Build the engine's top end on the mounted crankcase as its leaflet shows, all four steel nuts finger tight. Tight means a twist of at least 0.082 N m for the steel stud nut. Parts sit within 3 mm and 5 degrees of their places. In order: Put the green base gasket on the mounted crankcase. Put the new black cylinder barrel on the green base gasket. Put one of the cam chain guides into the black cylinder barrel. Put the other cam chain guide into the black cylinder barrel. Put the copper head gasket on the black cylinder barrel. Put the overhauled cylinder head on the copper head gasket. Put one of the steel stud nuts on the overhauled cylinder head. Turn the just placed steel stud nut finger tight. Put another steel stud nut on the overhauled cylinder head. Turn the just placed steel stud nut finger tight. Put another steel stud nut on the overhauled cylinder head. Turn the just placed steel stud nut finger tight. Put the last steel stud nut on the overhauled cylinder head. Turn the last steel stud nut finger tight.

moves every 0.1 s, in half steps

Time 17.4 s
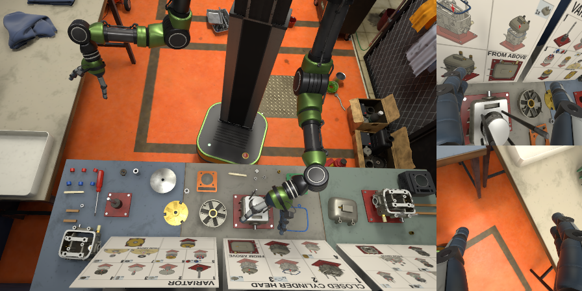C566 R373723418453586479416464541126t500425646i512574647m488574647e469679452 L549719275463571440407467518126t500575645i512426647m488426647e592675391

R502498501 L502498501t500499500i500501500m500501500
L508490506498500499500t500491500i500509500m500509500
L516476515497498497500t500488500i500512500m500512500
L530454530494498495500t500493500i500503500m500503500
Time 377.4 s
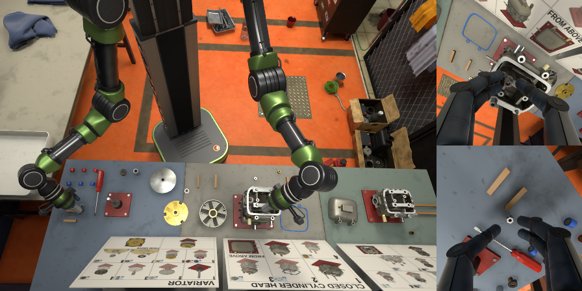C566 R371757299500600500426500567025t500478645i512520647m488520647e412697378 L556707289501600501415501448019t500519646i512482646m488482646e548664380

L502498501497378500500
L502498501497378500500
L503498503498378499500
L502498501497400500500
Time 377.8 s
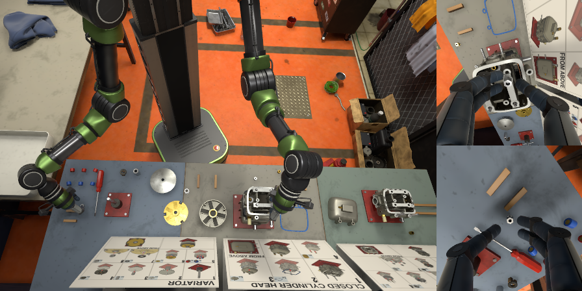C566 R371757299500600500426500567025t500478645i512520647m488520647e412697378 L556707289500600501472501404019t500519646i512482646m488482646e542673387

L502498501497440500500
L502498501498474499500
hold
hold
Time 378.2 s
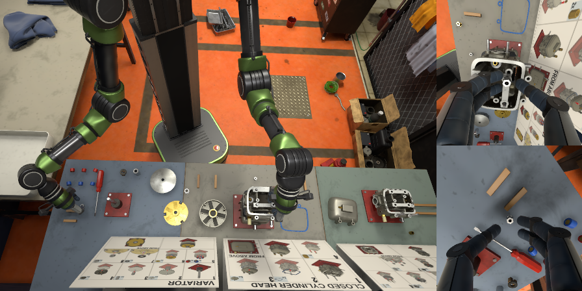C566 R371757299500600500426500567025t500478645i512520647m488520647e412697378 L557707288500600500498500400019t500519646i512482646m488482646e540675388

hold
L494500511500540500500
L492502516500578500500
L494502516500606500500
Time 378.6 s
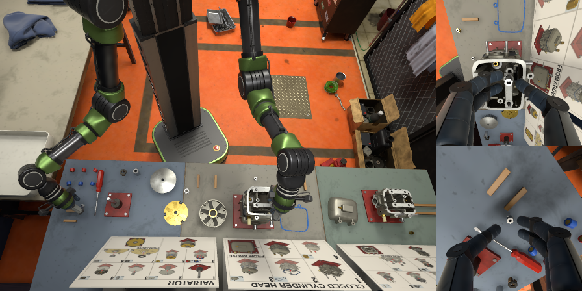C566 R371757299500600500426500567025t500478645i512520647m488520647e412697378 L556707290501600501479501402019t500519646i512482646m488482646e541675388

L500500510500608500500
L502498504499578502500
hold
hold
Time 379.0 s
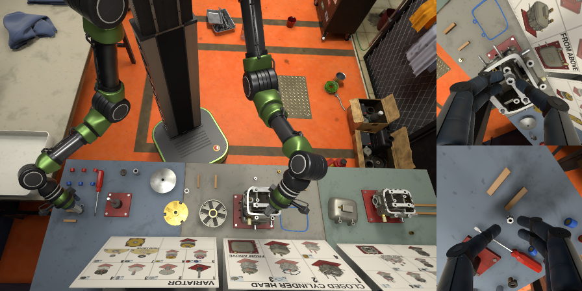C566 R372757299500600500426500567025t500478645i512520647m488520647e412697378 L556708290501600500435500424019t500519646i512482646m488482646e545671386

hold
hold
hold
Lt500495500i500505500m500505500
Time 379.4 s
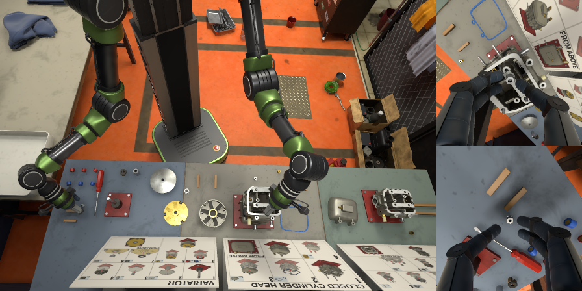C566 R371757299500600500426500567025t500478645i512520647m488520647e412697378 L556708290500600500434500425019t500518646i512482646m488482646e545671385

hold
Lt500495500
Lt500495500i500505500m500505500
Lt500500499i500505500m500505500
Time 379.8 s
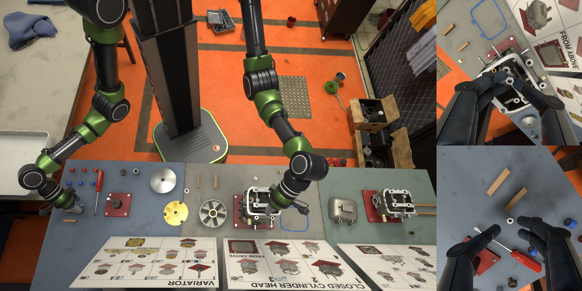C566 R371757299500600500426500567025t500478645i512520647m488520647e412697378 L555708290500600500434500425008t500513646i512488647m488488647e545671385

Lt500501499i500505500m500505500
Li500500499m500505500
Li500499500m500505500
Lt500496499i500504499m500503499
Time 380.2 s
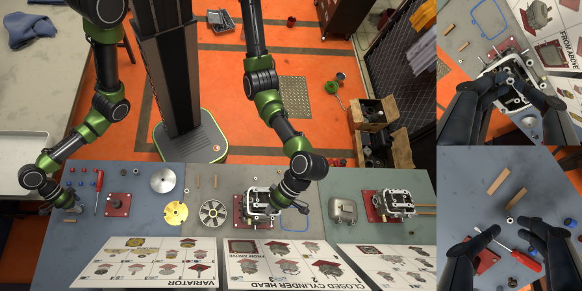C566 R371757299500600500426500567025t500478645i512520647m488520647e412697378 L556708290500600500434500425006t500515645i512489647m488494647e545671385

Lt500486494i500512495m500509495
Lt500485494i500513495m500509495
Lt500490496i500510496m500505498
L502498504500516500500t500490496i500512495m500501499
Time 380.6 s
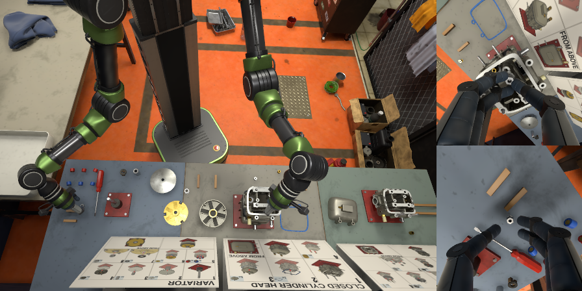C566 R371757299500600500426500567025t500478645i512520647m488520647e412697378 L555708290500600500434500425000t500512644i512490647m488501643e545671385

L503498505500544500500m500501500
L505498507500570500500t500489495i500513495m500502499
L506498505500582500500
L506496505499570502500t500486494i500515494m500504498
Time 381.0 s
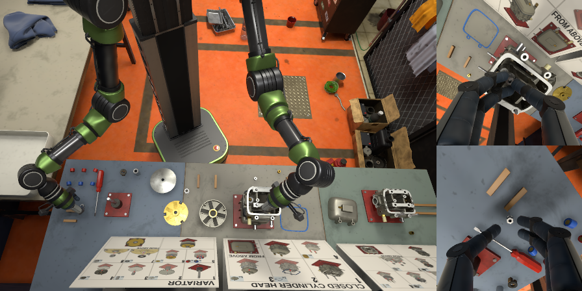C566 R371757299500600500426500567025t500478645i512520647m488520647e412697378 L556708291501600500410501456000t500512644i512491647m488501643e547666382

L503496505500544503500t500483492i500517492m500505497
Lt500481490i500519491m500507496
Lt500479489i500521489m500508495
Lt500478488i500523488m500509495
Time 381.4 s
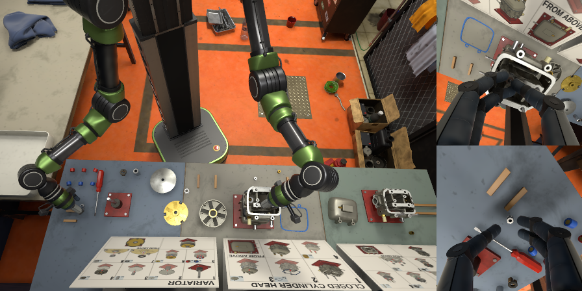C566 R371757299500600500426500567025t500478645i512520647m488520647e413697378 L556708291500600500405500468000t500511644i512491647m488504641e549663379

hold
L503498503500506500500
L505498504500534500500
L506498502500562500500
L505498504500556500500
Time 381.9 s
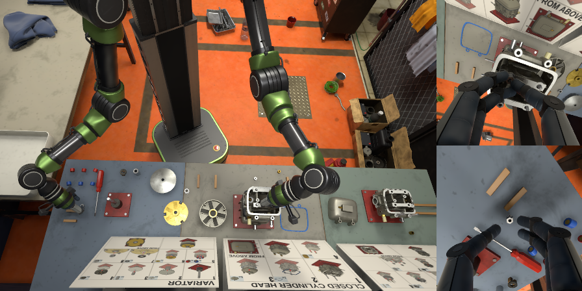C566 R371757299500600500426500567025t500478645i512520647m488520647e413697378 L556708291500600500401500484000t500511644i512491647m488505641e549659377

L503496503499534502500
hold
hold
L503498503500500500500
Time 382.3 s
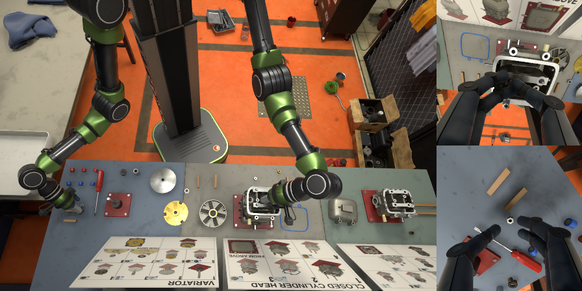C566 R371757299500600500426500567025t500478645i512520647m488520647e413697378 L556708291500600500400500499000t500511644i512490647m488505641e550655375

hold
hold
hold
L504498501500530500500
